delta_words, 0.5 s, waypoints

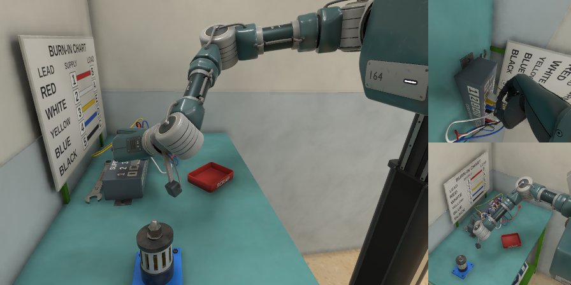R -198 280 571, -20 47 86, -97 2 -24, 0, tips 18 39 107, 19 51 108, 7 44 71, -10 40 63, -21 39 57. Base. Camera 1194, 2 39 92, 100 -4 0

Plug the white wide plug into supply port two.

R right 1 down 5 near 1 open 1t502513492i503488492m500500495r500500496l500501496 B500500500
